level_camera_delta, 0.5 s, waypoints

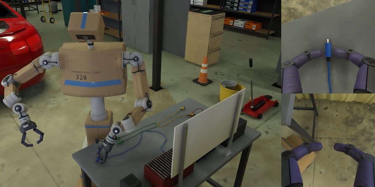R -624 953 1126, 39 79 -47, -77 0 -64, 22, tips 0 -19 130, 0 19 131. L -257 1049 1101, -49 85 -19, -38 -1 93, 22, tips 0 20 130, 0 -19 131. Base. Camera 1054, 0 48 88, 100 1 0

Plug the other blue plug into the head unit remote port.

Rt500500500i500500499 L500506500500500500493t500494500i500505499
